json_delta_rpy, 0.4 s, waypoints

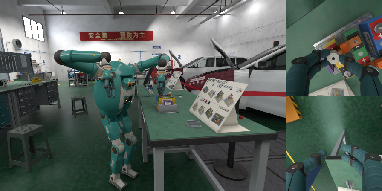R 395 -449 205, 28 -16 -95, -46 84 -28, 31, tips 0 -25 146, 12 24 147, -12 24 147. L 473 30 151, -1 -3 -100, -13 99 -3, 17, tips 0 18 145, 12 -17 146, -12 -17 146. Base. Camera 1101 -1073 378, -58 79 -19, 81 59 -3

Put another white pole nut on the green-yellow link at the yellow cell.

{"right": {"thumb": {"thumb_x": 0.0, "thumb_y": 0.2, "thumb_z": 0.4}, "index": {"index_x": 0.0, "index_y": 0.1, "index_z": 0.0}, "middle": {"middle_x": 0.0, "middle_y": 0.8, "middle_z": 0.0}}, "left": {"position": {"x": -0.1, "y": -0.4, "z": -3.4}, "rotation": {"roll": 0.0, "pitch": -0.3, "yaw": -6.3}, "grip": 0.02, "thumb": {"thumb_x": 0.0, "thumb_y": -10.2, "thumb_z": -4.1}, "index": {"index_x": 0.0, "index_y": 9.2, "index_z": -3.2}, "middle": {"middle_x": 0.0, "middle_y": 8.0, "middle_z": -2.9}}, "base": {"forward": 0.1, "left": 0.1, "turn_left": 0.0}}
